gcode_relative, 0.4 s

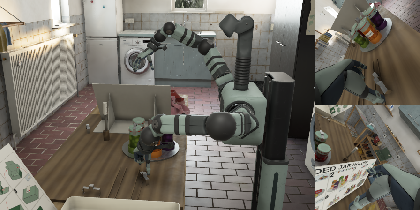R 525 -350 342, 0 0 -100, 90 43 0, 81, tips 13 -10 103, 18 89 104, 3 90 105, -11 90 102. L 445 252 77, 1 0 -100, -49 87 0, 54, tips 13 6 104, 13 -85 105, 5 -37 62, -8 -34 55. Base. Camera 277 1408 720, 9 -95 -31, -100 -10 0

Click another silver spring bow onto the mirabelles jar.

T2 G91 G1 X0.2 Y-0.8 Z-26.1 A0.0 B0.1 C0.9 S54.6
